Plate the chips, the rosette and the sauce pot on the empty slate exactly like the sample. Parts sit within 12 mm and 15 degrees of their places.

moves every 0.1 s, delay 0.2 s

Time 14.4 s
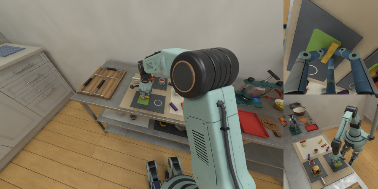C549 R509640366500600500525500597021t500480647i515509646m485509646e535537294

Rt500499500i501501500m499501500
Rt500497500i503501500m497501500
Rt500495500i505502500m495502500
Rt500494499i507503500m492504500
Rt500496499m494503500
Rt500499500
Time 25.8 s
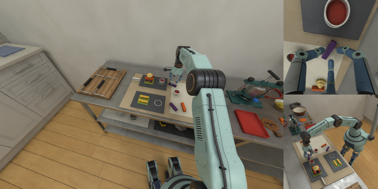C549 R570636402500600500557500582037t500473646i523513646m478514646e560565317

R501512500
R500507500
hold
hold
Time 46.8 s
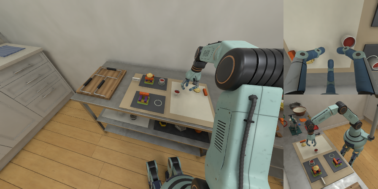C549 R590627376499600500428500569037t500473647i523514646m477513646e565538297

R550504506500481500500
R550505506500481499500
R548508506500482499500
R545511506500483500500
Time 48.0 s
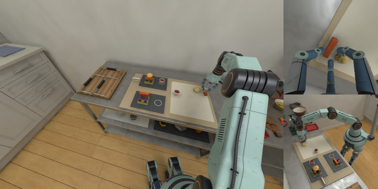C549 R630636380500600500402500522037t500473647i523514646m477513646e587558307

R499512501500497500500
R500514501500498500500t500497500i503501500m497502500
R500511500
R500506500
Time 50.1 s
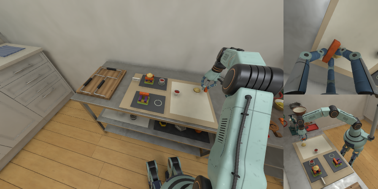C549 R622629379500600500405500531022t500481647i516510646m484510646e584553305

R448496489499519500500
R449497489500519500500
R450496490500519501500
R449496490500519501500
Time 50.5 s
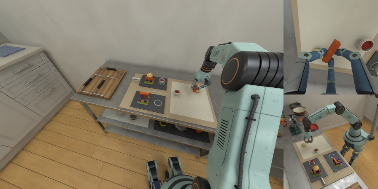C549 R600626374501600500418500557022t500481647i515511646m484511646e571541298

R450497490500518500500
R449496489499519500500
R448496489499519501500
R449497489500519501500i499496499m501497499
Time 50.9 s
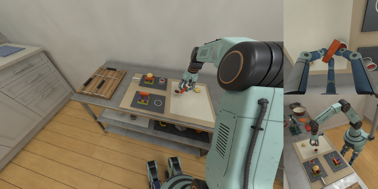C549 R574625369501600500440500580022t500481647i515511646m485510646e559531290

R449497489500519500500
R449496490500519500500i498497499m502497499
R450496490500519501500
R450497489500519501500
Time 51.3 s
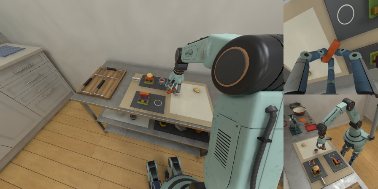C549 R555624365501600500462500593022t500481647i515510646m484511646e553528286

R449497489500519501500
R449496490500519501500
R449497489500520500500
R449498489500519500500
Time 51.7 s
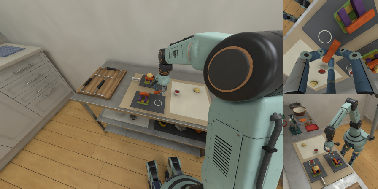C549 R529622360500600501494500600022t500481647i515511646m484511646e545526282

R453499490500518501500
R465503493500514501500
R479506496500509501500
R491505498500505501500
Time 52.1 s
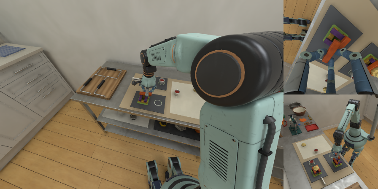C549 R511622356501600500518499598022t500481647i515511646m484511646e540527281

R497502499
hold
hold
R501508500
R501517499
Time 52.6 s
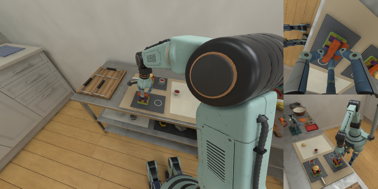C549 R507623355500600500525500597022t500481647i515511646m484511646e538527282

R500519499
R500516499
R500508500
hold
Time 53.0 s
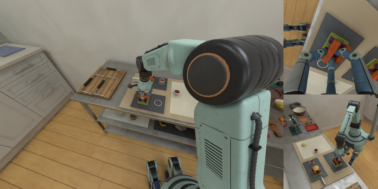C549 R507629355500600500525500597022t500481647i515511646m484511646e537529283

R500500500
hold
hold
Rt500502499i500498500m500499500
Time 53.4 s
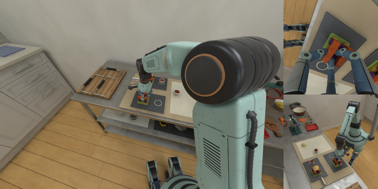C549 R507631355500600500525500597022t500481647i515511646m484511646e537529284

Rt500497499i504501500m496501500
Rt500493500i507502501m493502501
Ri508503501m493502501
Rt500495500m495502501
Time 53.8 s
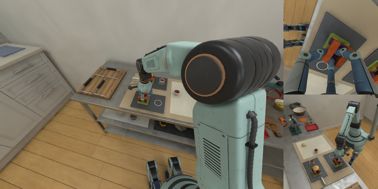C549 R507631355500600500525500597025t500479647i517511646m483511646e537529284

Rt500498499i503501500
Ri501500500
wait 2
R500491500t500494501i505503500m494503500
R503482501t500487501i511507500m489507500
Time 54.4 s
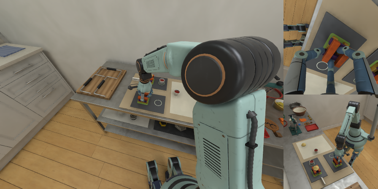C549 R507631355500600500525500597037t500473646i523513647m477513647e537529284

R517478505
R532478509
R543488512499499500500
R548499513
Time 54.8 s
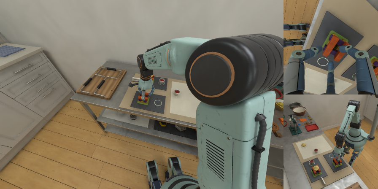C549 R510625356500600501524499597057t500463647i531518647m469518647e539527282

R551503514500499499500m499500500
R551503514500499499500
R550503514500499500500
R550504514500499500500
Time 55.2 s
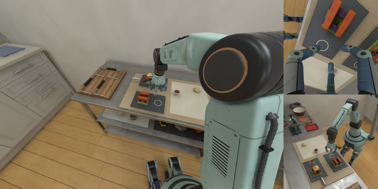C549 R531622361500600500523500597063t500460647i534520647m466520647e545527283

R551504514
R550504514500499499500
R551504514
R551503513500499499500
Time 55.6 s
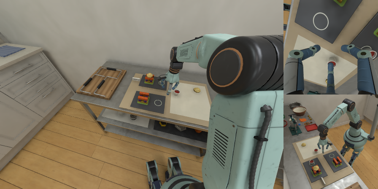C549 R553624367499600500522500598063t500460647i534520647m466520647e552529287

R551503513501499499500
R550504514501499500500
R550504514500499500500
R551504514500498499500
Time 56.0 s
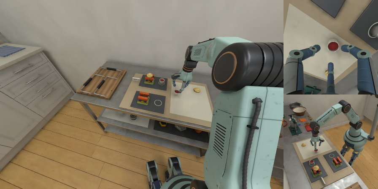C549 R576625373500600500520500598063t500460647i534520647m466520647e560534293

R550504514
R549504513
R549507513500499500500
R545510512
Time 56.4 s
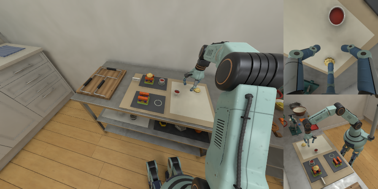C549 R598626379500600500518500598063t500460647i534520647m466520647e570543301

R530515508
R514516504501499499500
R505510502
hold
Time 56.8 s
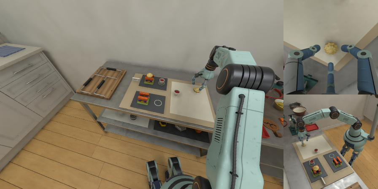C549 R616631384499600499517501599063t500460647i534520647m466520647e580555307

hold
hold
R500510500
R501519500
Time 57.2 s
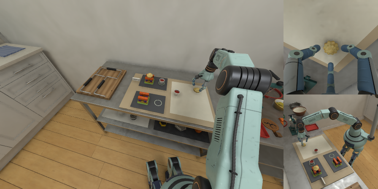C549 R618633385500600500516500599063t500460647i534520647m466520647e581556308

R500521500
R500519500
R500511500
hold
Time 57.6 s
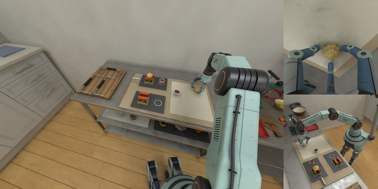C549 R618642385500600500516500599063t500460647i534520647m466520647e582559309

hold
R500502500t500513500i490494500m510494500
hold
Rt500512500i490494500m511494500
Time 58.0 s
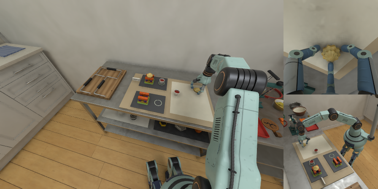C549 R618642385500600501516499599061t500462647i534520647m466519647e582559309

Rt500502499i500499500m505497500
Rt500504498i497498499m502499499
Rt500506498i495496498m504498498
hold
hold
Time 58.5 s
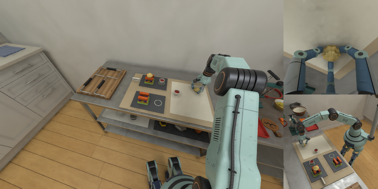C549 R618642385500600501516499599046t500470647i528517647m473515646e582559309

R500497500
R500488500
R492478498
R478472495
R464475492
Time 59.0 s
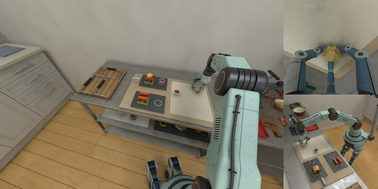C549 R618640385500600500516500599046t500470647i528517647m473516646e581558308

R455483490
R451490489499499500500
R449492488
R449492488
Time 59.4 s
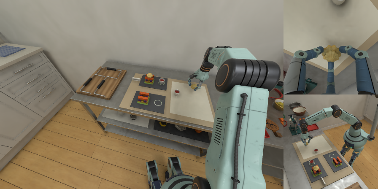C549 R604630382500600501516499599046t500470647i528517647m473516646e573547303

R450493488
R450493488500499501500
R450493489
R450492489
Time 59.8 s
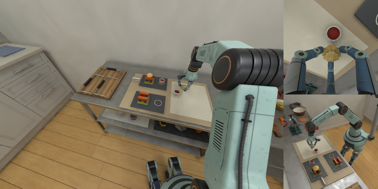C549 R581627376501600500515500599046t500470647i528517647m473516646e562537297

R449492488
R451493488500499500500
R450493489
R450493489
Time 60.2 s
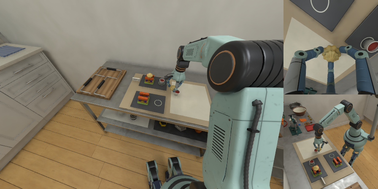C549 R559624371500600500514500599046t500470647i528517647m473516646e554532290

R450492488
R450493488500499501500
R449493488
R450493488
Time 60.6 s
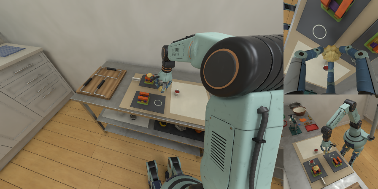C549 R537621366501600500514500599046t500470647i528517647m473516646e547529286

R451494489
R459498491499499500500
R472503494
R485505496
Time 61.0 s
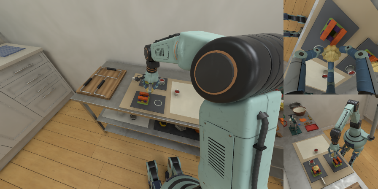C549 R514618361500600500513500599046t500470647i528517647m473516646e540528283

R495503498500500501500
hold
hold
R500509500
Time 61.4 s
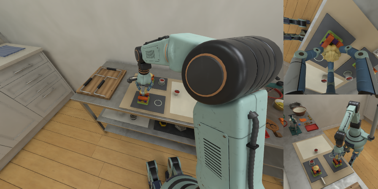C549 R506619359500600500512500599046t500470647i528517647m473516646e537529284

R501518500
R501519500
R500515500
R500508500
